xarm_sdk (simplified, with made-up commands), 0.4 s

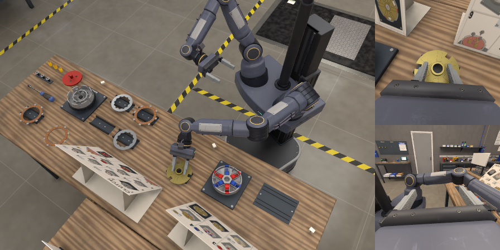R 344 -59 283, -31 95 -7, 94 32 9, 110. L 740 130 33, 56 46 -69, 63 -77 0, 48. Base. Camera 946 697 1329, -24 -49 -84, -84 53 -7
right.set_servo_cartesian([343.6, -59.4, 283.0, 126.9, -83.4, 161.6])
right.set_gripper_position(850)
left.set_servo_cartesian([739.5, 130.0, 33.3, -179.7, -46.3, 39.0])
left.set_gripper_position(371)
base.move(0.0, 0.0, 0.0)

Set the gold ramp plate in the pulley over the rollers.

right.set_servo_cartesian([343.7, -59.5, 283.0, 126.9, -83.3, 161.6])
left.set_servo_cartesian([739.7, 129.8, 35.3, -179.7, -46.3, 39.0])
left.set_gripper_position(201)
